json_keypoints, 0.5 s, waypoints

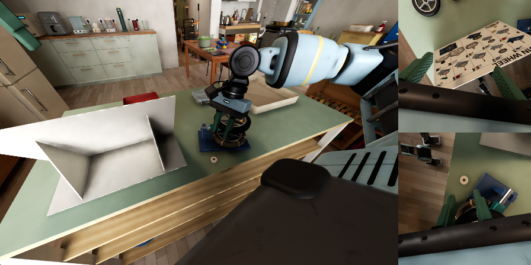R 421 -299 133, -5 25 -97, 98 22 1, 32. L 638 63 390, 18 -22 -96, -77 -64 0, 110. Base. Camera 202 -49 431, 59 -43 -68, -59 -81 0
{"right": {"points": [426.6, -329.0, 248.8, 395.3, -304.6, 132.6, 445.8, -293.3, 132.9]}, "left": {"points": [615.5, 90.2, 505.3, 587.9, 21.4, 390.7, 687.4, 105.1, 390.3]}, "base": [0.0, 0.0, 0.000]}

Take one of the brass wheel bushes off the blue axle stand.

{"right": {"points": [456.1, -440.3, 300.5, 425.0, -381.3, 197.4, 476.6, -376.7, 197.5]}, "left": {"points": [615.3, 90.1, 505.0, 587.6, 21.4, 390.4, 687.2, 105.1, 390.0]}, "base": [0.1, 0.0, 0.000]}
